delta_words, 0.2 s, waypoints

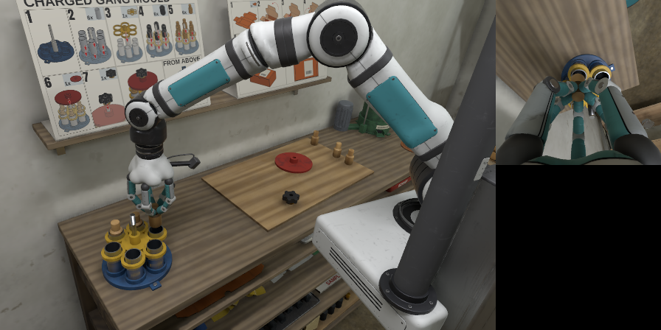R -189 566 716, 0 100 0, -66 0 -75, 16, tips 0 -16 146, 15 -5 146, 9 12 146, -9 13 146, -16 -5 146. Base. Camera 723, 4 52 86, 100 -7 0

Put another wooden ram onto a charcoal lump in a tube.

R right 1 down 9 near 1 tipnear 1 close 15t500507497i490503494m495492495r505493496l510503494 B500500500
